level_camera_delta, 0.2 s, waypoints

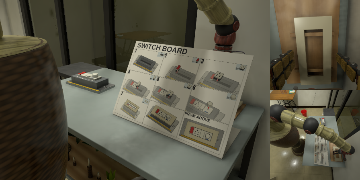R 341 350 827, 0 100 0, 64 0 77, 106. Base. Camera 399, 0 37 93, 100 0 0

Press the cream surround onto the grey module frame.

R497500501 B500499500
